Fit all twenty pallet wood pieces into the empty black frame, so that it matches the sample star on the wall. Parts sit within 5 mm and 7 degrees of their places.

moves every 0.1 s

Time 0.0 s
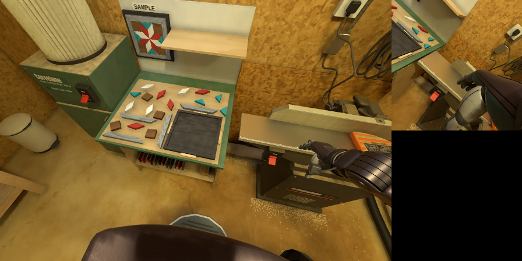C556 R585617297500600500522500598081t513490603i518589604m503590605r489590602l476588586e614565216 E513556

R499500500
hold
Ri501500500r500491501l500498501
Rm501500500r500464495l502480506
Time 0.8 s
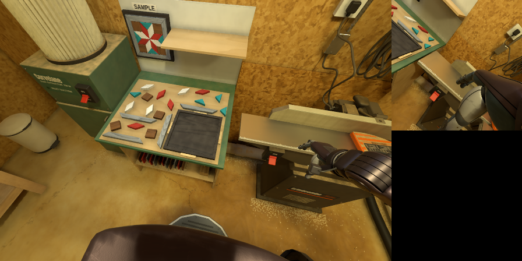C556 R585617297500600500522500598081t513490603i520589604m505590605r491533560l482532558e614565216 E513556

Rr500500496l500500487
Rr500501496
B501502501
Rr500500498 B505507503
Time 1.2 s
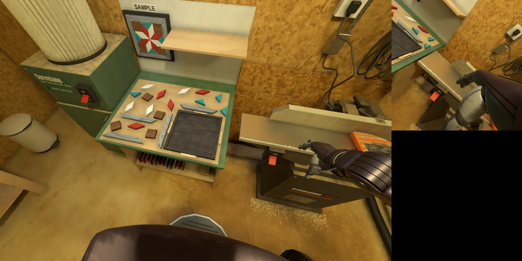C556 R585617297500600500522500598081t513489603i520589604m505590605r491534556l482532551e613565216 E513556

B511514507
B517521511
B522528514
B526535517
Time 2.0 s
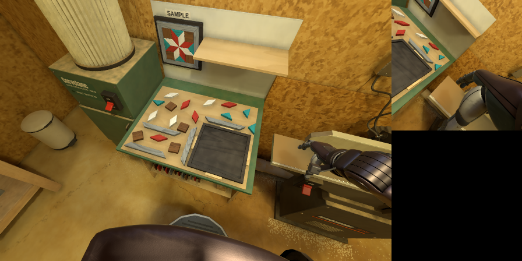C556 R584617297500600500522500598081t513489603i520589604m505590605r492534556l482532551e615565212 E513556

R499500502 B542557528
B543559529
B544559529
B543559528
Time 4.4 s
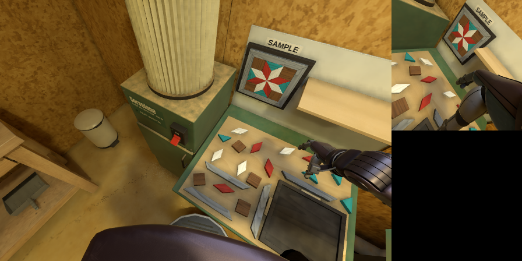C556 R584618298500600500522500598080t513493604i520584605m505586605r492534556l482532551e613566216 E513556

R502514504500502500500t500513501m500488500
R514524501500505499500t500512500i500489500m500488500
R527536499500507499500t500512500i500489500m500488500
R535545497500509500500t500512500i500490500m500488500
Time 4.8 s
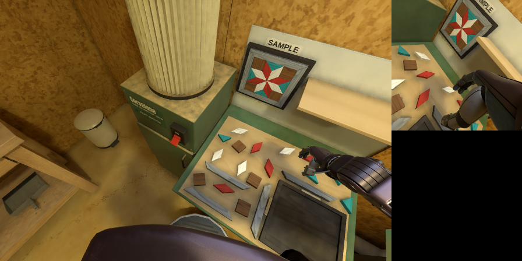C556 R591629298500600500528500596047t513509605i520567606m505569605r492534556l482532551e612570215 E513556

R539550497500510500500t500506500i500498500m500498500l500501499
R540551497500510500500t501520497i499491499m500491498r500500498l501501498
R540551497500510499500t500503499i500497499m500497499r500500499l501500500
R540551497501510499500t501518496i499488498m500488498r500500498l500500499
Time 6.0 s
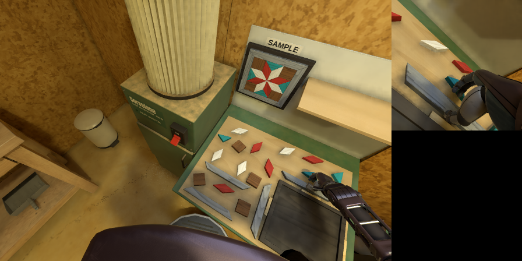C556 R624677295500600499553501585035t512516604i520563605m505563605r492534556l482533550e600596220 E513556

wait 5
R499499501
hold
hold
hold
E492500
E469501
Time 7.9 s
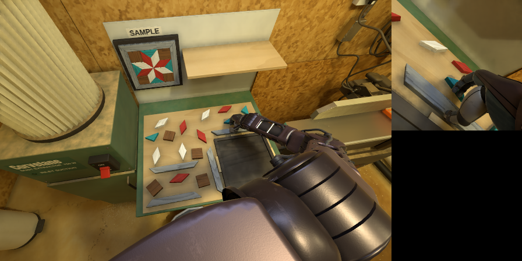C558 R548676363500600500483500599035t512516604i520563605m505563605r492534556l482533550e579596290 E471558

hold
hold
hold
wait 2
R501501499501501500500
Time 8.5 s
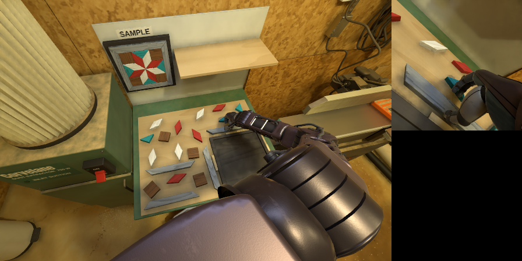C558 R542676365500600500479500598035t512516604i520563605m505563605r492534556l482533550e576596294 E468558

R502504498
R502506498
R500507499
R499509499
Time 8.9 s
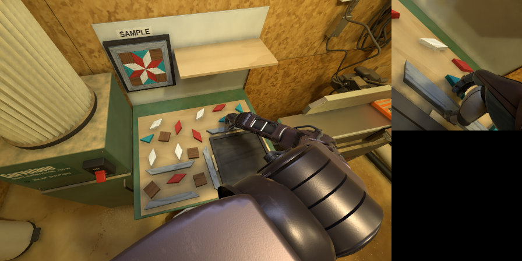C558 R543678365500600500479500598035t512516604i520563605m505563605r492534556l482533550e576597294 E468558

R499509499
R500506499
R499502501
R498501504
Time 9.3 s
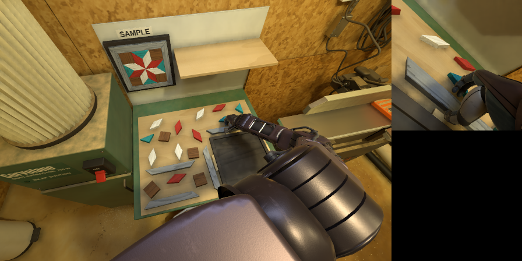C558 R543681365500600500479500598035t512515604i520563605m505563605r492534556l482533550e574599294 E468558

R498501508t501500500
R498503507t501502500
R499505504
hold
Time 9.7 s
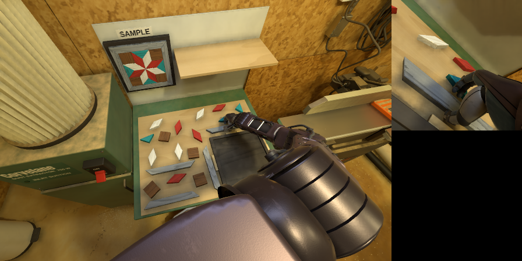C558 R542681368500600501479499598034t513515604i520563605m505561605r492534556l482533550e572599296 E468558

R499503499
Rm500503501
hold
hold
R499502499t500505500i500495500m500497501
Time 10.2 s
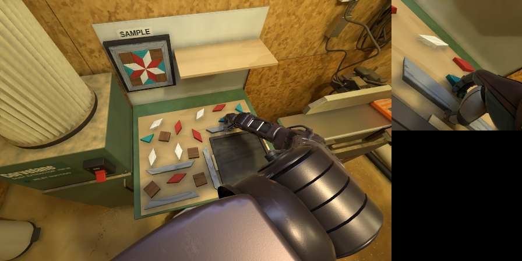C558 R542681368500600501479499598034t513516604i520563605m505561605r492534556l482533550e572599296 E468558

R499501499
R499500499t500505500i500495500m500496500
Rt500504500i500495500m500495500
Rt500499500i500495500m500499500
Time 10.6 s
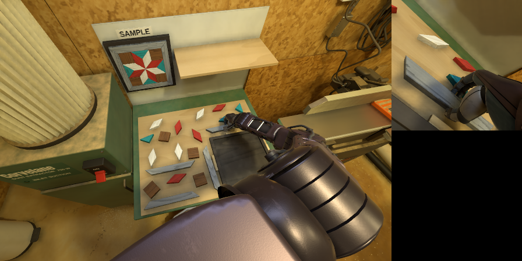C558 R542682367500600501479499598025t513519605i520557606m505557606r492534556l482533550e572599295 E468558

Rt500501500i500499500
Rt501511498i499497499m500496498r500500499l500500499
Rt502520495i499493498m500492497r500500497l500500498
Rt502524492i498490497m500489496l501500498
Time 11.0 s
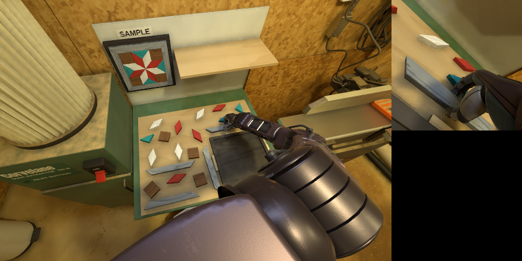C558 R542682367500600500479500598023t513521605i520556605m505557605r492534554l482533549e572599296 E468558

Ri498489497r500500497l501500498
Ri498488496m499488495l501500498
Rm499488496r500500498
R499492499r500500498l500500498
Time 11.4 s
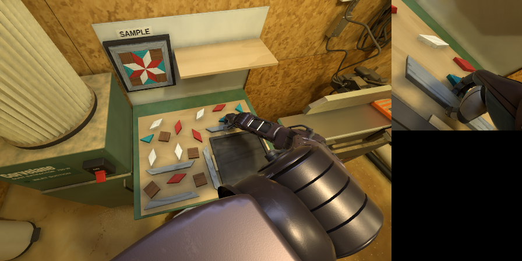C558 R542681367500600500479500598022t513522604i519556605m505556605r492533551l483533546e572599296 E468558

R499485499
R500480500r500500498l500500498
R500481499
R500482498
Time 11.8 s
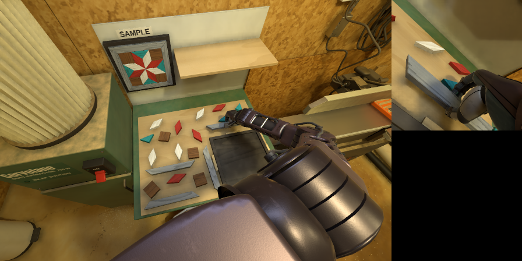C558 R542674367500600500479500598022t513522604i519556605m505556605r492533549l482533544e576596295 E468558

R501484495r500501499l500501499
R505487488
R508491481
R513495471499499500500
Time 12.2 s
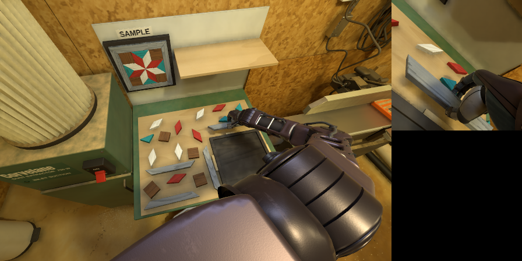C558 R545670362500600500479500598022t513522604i519556605m505556605r492534548l482534544e582592293 E468558

R516498466t501522493r500501499l500501499
R515502468
R511505475
R506508484
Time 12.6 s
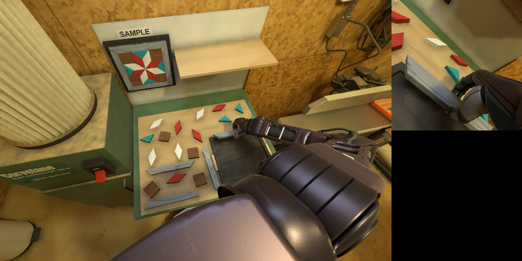C558 R550671351500600500479500598022t513521604i519556605m505556605r492535547l482535543e588588286 E468558

R503508491i499489497r499501499
R500505497
R500502499
hold
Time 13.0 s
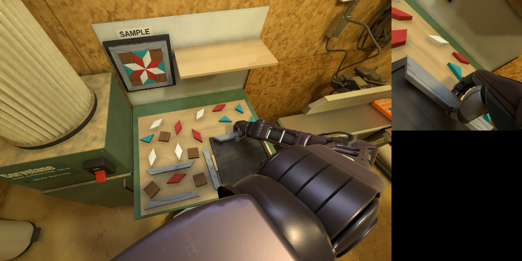C558 R551673350500600500479500598022t513521604i520556605m505556605r491536547l482535543e589589284 E468558

hold
hold
R500504500500501500500
R500509499500503500500e495507500
R500512499
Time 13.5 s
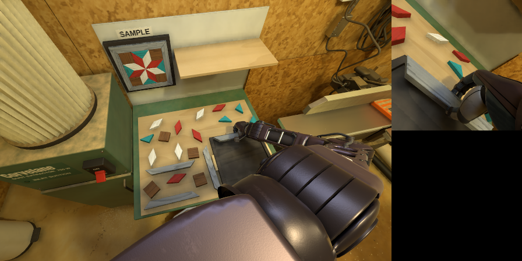C558 R551675350500600500481500598022t513522604i520556605m505556605r491536547l482535543e588590284 E468558

R499512499500501499500
R499510500
R499508500
R499505500
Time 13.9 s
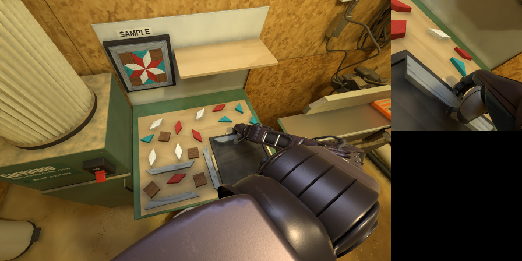C558 R551679350501600500481500598022t513521604i520556605m505556605r491536547l482535543e586594284 E468558

R499502501
R499502500500500500500
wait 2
R499500500t501518495i499492498m500492497
R499498500t500506499i500497499m500497499
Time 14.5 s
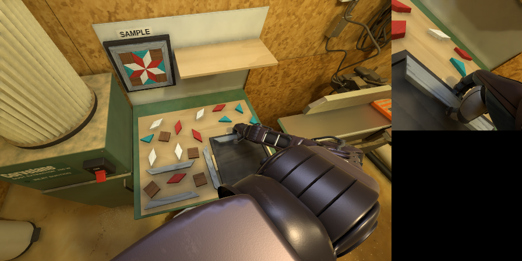C558 R551679350500600500481500598022t513521605i520555605m505556605r491536547l482535543e585594284 E468558

R499497500t500499500i500501500m500501500
R499494500t500497500i500503500m500503500
R499491499t500496500i500505500m500505500
R499487499t500494500i500508500m500507500r500499503l500499503
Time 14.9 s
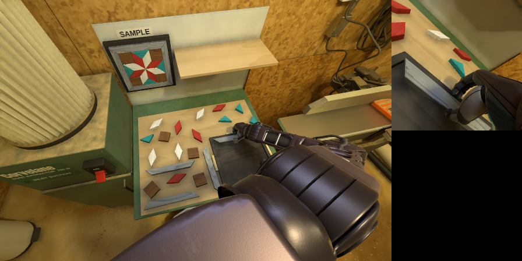C558 R551677350500600500481500598029t513517605i520559605m505559605r491536547l482535543e586592284 E468558

R498484498t500496500i500506500
R496482497i500503500r500499505l501498505
R492484492500499500500l500500503
R487488488500497500500t500501500l500500502
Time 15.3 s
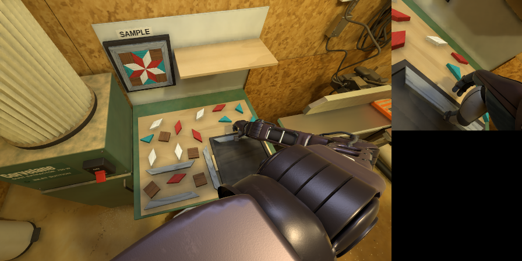C558 R550671349500600500481500598038t513514605i520564605m505564605r491534552l482533547e589588284 E468558

R481494482500495500500r500500502l500500501
R476498478500494500500l501500501
R473500474500492500500r500500502
R473500474500490500500l501500501
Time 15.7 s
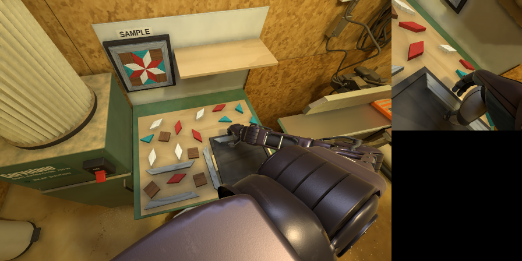C558 R542669341501600500473500596037t513515605i520564605m505565605r491534554l482534549e590589280 E468558

R473500474500488500500
R473500475499486500500r500499501
R473500474499484500500l500499501
R473500474500483500500
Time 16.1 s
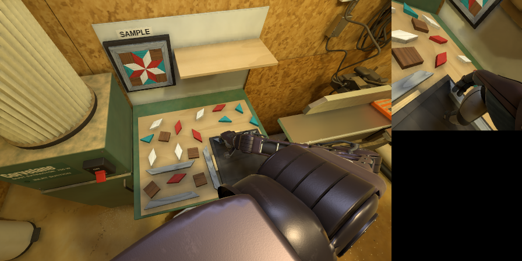C558 R531669331501600500456501590037t513515605i520564605m505565605r491534555l482533550e590591279 E468558

R473500474500481500500
R473499475500479500500
R473499475499477501500
R473500475499475501500
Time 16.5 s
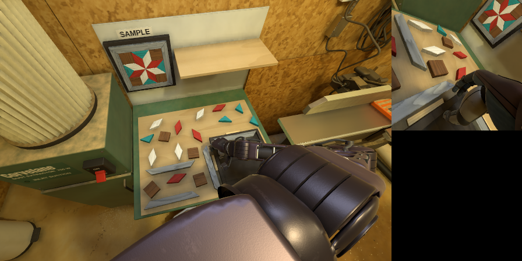C558 R521669321501600500433500574037t513515605i520564605m505565605r491533555l482532550e589590281 E468558

R473500475499473500500
R473500475500472500500
R473500474500470500500
R473500474499468500500
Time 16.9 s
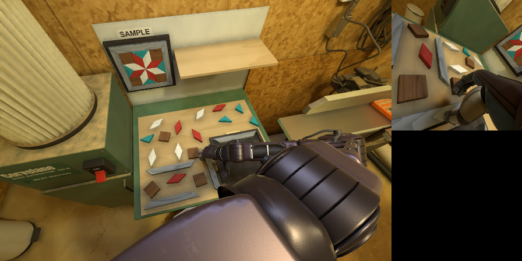C558 R511670311501600501410500544037t513515605i520564605m505565605r491533555l482532550e586589289 E468558

R473499475499466500500
R473499475499465500500
R473500474499463500500
R473500474499461500500
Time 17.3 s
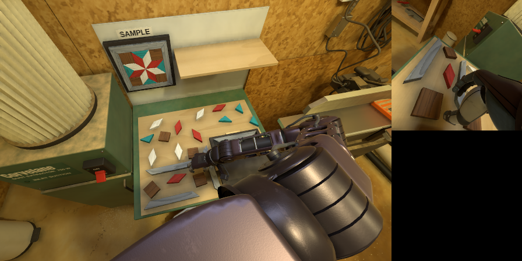C558 R500670301501600500400501498037t513515605i520564605m505565605r491533555l482532550e578588301 E468558

R473499475499459500500
R473499475499457500500e454496537
R473499475499455500500
R473500475499454500500
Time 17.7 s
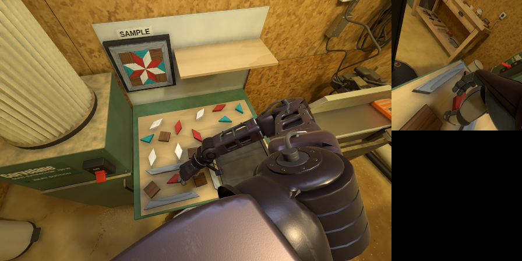C558 R491669291500600500416500445037t513515605i520564605m505565605r491533555l482532550e562587314 E468558

R472499474499451500500
R472499473499449500500
R472499473500448500500
R473500474500448500500
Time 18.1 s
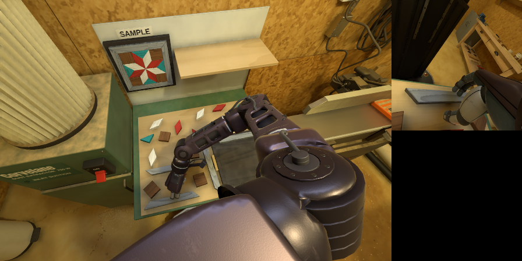C558 R480669281500600500469500405037t513515605i520564605m505565605r491533555l482532550e539591319 E468558

R478505479500455500500
R483510484500466499500
R490515490500479499500e466508490
R494516493500488500500
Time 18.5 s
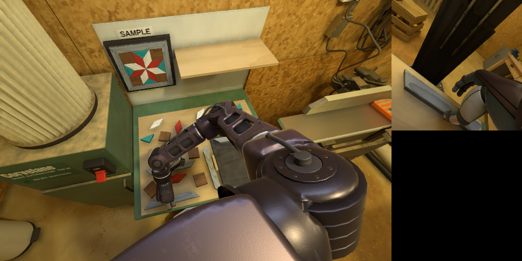C558 R474672275500600500516500401037t513515605i520564605m505565605r491533555l482532550e519595316 E468558

R498511497500495500500
hold
hold
R499500499
hold
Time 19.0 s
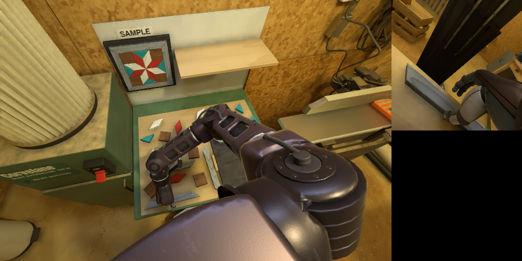C558 R473676274500600499523499403037t513515605i520564605m505565605r491533555l482532550e516596315 E468558

R499504499t500506500i500495500m500495500
R499510499501500501500
R499514499t500506500i500495500m500495500
R499513499t500505500i500495500m500495500
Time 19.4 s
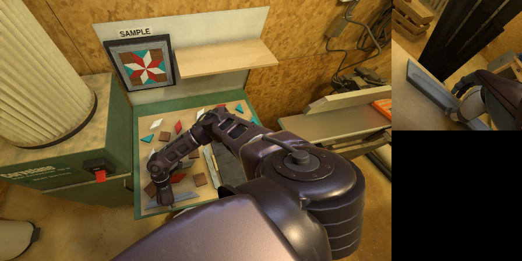C558 R473680274500600500523500403026t513521605i520559605m505559605r491533555l482532550e516598313 E468558

R499509500t500505500i500495500m500495500
R499505500t500500499i500499500m500497500
Rt501510497i499496499m500496498l500500499
Rt502519495i499492498m500493497r500500498l501500498
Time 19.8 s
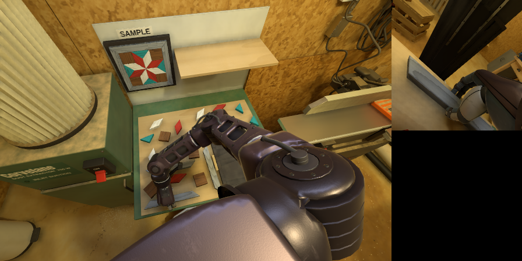C558 R473681274500600500523500403024t513521605i520557606m505557606r491533555l482532550e515599312 E468558

Rt502525492i499489497m500490496
Rt502523492r500500497l501500498
Rt502523492i498488497m499489496l501500498
Rr500500498l501500498
Rr500500498l500500498
hold
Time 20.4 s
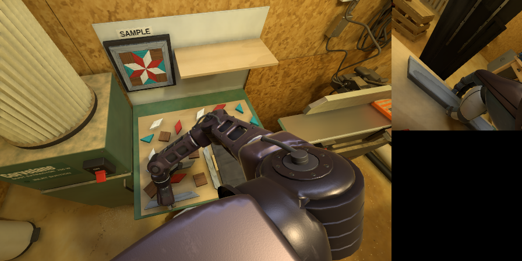C558 R473681274500600500523500403022t512523604i520557606m505557605r492533551l482533546e515599312 E468558

R500496499r500500498l500500498
R500489499
R500483499i499488496r500501498l500501498
R499480499
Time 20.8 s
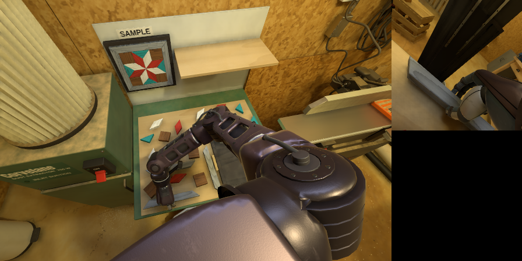C558 R473677274499600500523501403022t512523604i520557605m505557605r492534549l482533544e516597314 E468558

R501480500500502500500
R503482502500503500500
R511486507500508500500r500501499l500501500e518488511
R520489514500516500500
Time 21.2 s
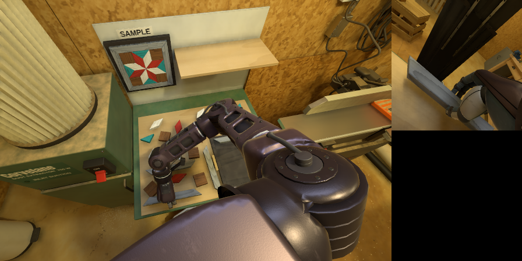C558 R476671276499600501516501401022t512523604i520557605m505557605r492534548l482534543e521594317 E468558

R532493524500526500500
R545498533499535500500
R553500539499542500500
R556500540500544500500
